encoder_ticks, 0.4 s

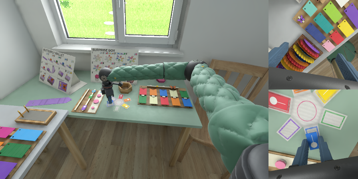R joints 80 40 -92 98 -99 82 -28, 793 -156 39, 0 0 -100, -100 5 0, 23. L joints -60 79 89 125 102 -116 27, 434 612 378, 0 0 -100, 0 -100 0, 110. Torso joints 562. Head -25 37. Camera 138 -34 625, 72 -34 -60, -43 -90 1
2958,2506,998,3168,920,2981,1729,23,1363,2946,3055,3474,3209,734,2356,110,562,1761,2466

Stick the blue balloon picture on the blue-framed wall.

2953,2504,996,3165,916,2976,1728,17,1363,2946,3055,3474,3209,733,2356,110,562,1761,2466
